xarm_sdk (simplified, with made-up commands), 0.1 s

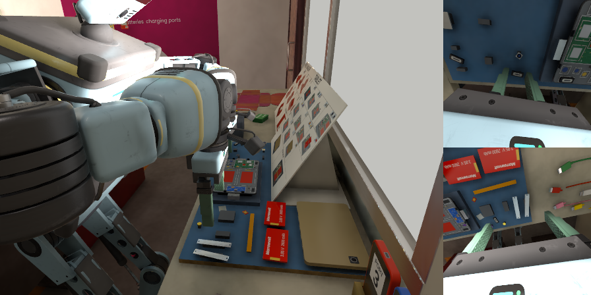R 389 -186 133, -1 0 -100, -1 -100 0, 110. L 352 260 34, 0 0 -100, -15 -99 0, 35. Base. Camera 491 -656 460, -16 90 -40, 99 15 -4
right.set_servo_cartesian([389.3, -186.1, 132.8, -179.9, 0.3, -0.4])
right.set_gripper_position(850)
left.set_servo_cartesian([352.2, 260.5, 33.6, 179.9, 0.1, -8.4])
left.set_gripper_position(269)
base.move(0.0, 0.0, 0.0)

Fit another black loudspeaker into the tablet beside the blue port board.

right.set_servo_cartesian([389.3, -186.2, 132.7, -179.9, 0.3, -0.4])
left.set_servo_cartesian([352.1, 260.4, 33.5, 179.9, 0.1, -8.9])
left.set_gripper_position(122)
base.move(-0.1, -0.2, 0.0)
